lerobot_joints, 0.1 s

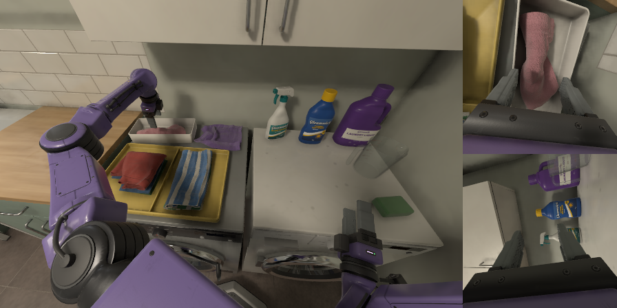R joints 125 18 21 143 -146 -136 110, 463 -133 150, 97 19 17, 17 4 -99, 59. L joints 111 75 70 58 -67 -101 -44, 494 703 118, 9 26 -96, 84 51 21, 72. Torso joints 705. Base. Head 32 46. Camera 119 43 572, 59 37 -72, 53 -85 0
{"right_j1.pos": 125.2, "right_j2.pos": 18.4, "right_j3.pos": 20.8, "right_j4.pos": 143.0, "right_j5.pos": -145.8, "right_j6.pos": -136.4, "right_j7.pos": 110.5, "right_grip.pos": 63, "left_j1.pos": 111.5, "left_j2.pos": 75.4, "left_j3.pos": 69.8, "left_j4.pos": 58.5, "left_j5.pos": -67.2, "left_j6.pos": -101.1, "left_j7.pos": -43.9, "left_grip.pos": 77, "t1.pos": 705.1, "forward.pos": 0.0, "left.pos": 0.0, "turn_left.pos": 0.0, "pan.pos": 32.0, "tilt.pos": 46.1}

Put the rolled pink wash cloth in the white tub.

{"right_j1.pos": 125.2, "right_j2.pos": 18.4, "right_j3.pos": 20.8, "right_j4.pos": 143.0, "right_j5.pos": -145.8, "right_j6.pos": -136.4, "right_j7.pos": 110.5, "right_grip.pos": 63, "left_j1.pos": 111.2, "left_j2.pos": 74.8, "left_j3.pos": 69.6, "left_j4.pos": 58.2, "left_j5.pos": -66.8, "left_j6.pos": -101.2, "left_j7.pos": -43.6, "left_grip.pos": 77, "t1.pos": 705.1, "forward.pos": 0.0, "left.pos": 0.0, "turn_left.pos": 0.0, "pan.pos": 32.0, "tilt.pos": 46.1}
